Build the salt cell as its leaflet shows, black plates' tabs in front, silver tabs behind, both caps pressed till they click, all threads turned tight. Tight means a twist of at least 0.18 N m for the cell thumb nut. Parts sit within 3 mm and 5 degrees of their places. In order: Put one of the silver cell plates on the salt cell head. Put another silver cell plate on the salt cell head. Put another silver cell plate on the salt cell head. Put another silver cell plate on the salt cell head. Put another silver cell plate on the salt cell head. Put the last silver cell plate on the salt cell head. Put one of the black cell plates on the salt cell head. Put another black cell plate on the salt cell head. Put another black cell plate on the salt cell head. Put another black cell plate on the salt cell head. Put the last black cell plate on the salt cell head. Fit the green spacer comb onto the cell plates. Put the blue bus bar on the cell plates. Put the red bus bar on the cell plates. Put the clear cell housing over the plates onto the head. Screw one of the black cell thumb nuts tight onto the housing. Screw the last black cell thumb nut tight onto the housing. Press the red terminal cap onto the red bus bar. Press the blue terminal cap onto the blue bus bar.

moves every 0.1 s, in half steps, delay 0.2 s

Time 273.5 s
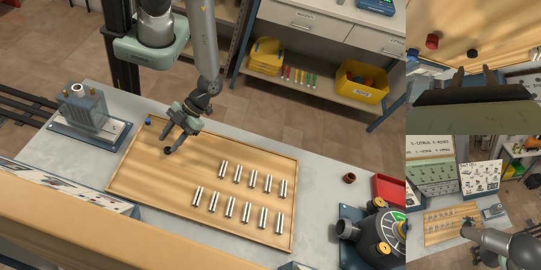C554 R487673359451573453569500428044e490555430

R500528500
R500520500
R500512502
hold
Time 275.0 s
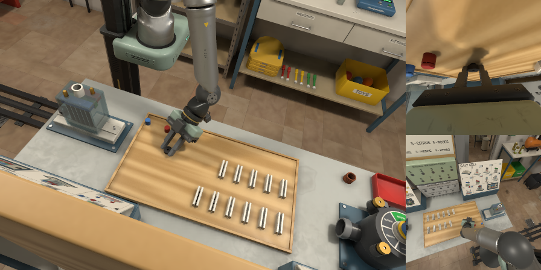C554 R487682359451573453569500428026e494560425

R470456510
R447452517500498500500
R426458524500496500500e455456536
R415468526500496500500e453460536
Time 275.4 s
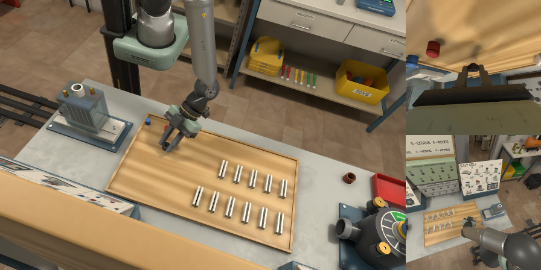C554 R485675360451573453569500428026e491555429

R411474528500496500500e457466536
R411478530500496502500e459470535
R411480528500496502500
R415488526500496500500
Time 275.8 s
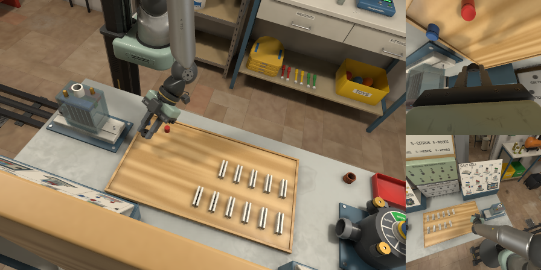C554 R467668366453573451572500430026e481546438

R422496525
R441506520500498500500
R466518511
R483518506
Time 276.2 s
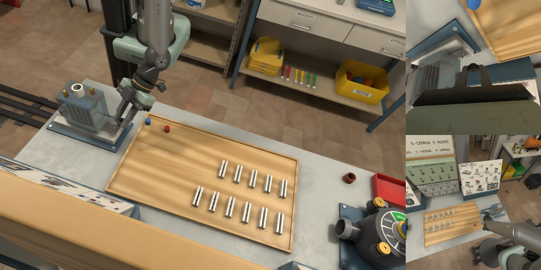C554 R448665372454573450574500432026e473542443

R494512501
hold
hold
hold
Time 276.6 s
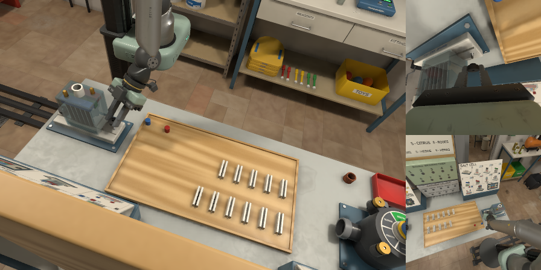C554 R443668374454573449574500433026e470543441

hold
hold
R500500500500498500500
hold
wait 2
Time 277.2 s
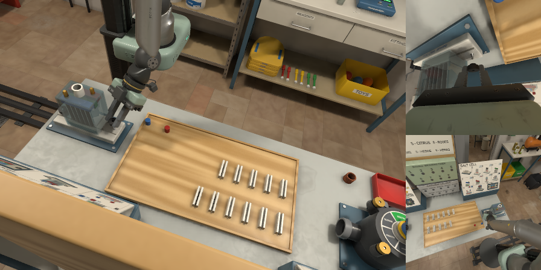C554 R443668374455573449575500433026e470543441

R500502500
R500506500
R500508500
R500510500
R500512502
R500512500502500500500
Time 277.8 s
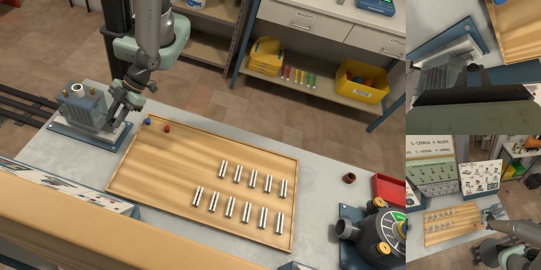C554 R443669374455573449575500433026e470543440

R500510500
R500510500
R500510500
R500510500
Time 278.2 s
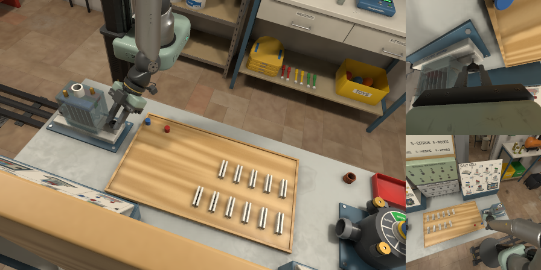C554 R443672374454573450575501433026e470545438

R500510500
R500512500
R500510500
R500500500
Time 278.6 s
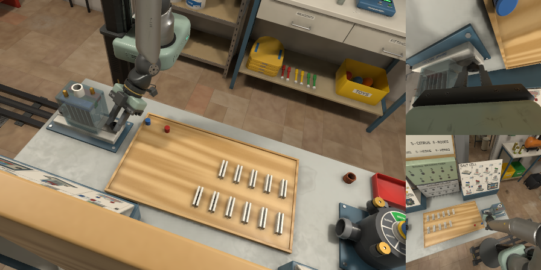C554 R443674374454573449575500433026e470546435

hold
hold
hold
hold
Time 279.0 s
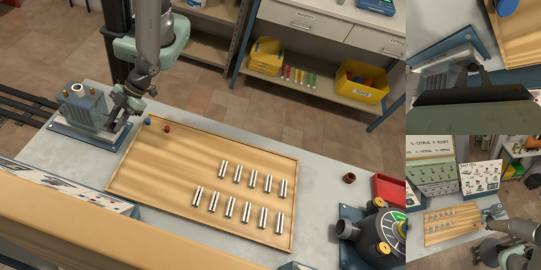C554 R443674374454573449575500433026e470546435

hold
R500500502500516500500
R500500502500534500500
R498500502498552500500e525516481
R498500502498564500500e502520472
R497500504498572500500
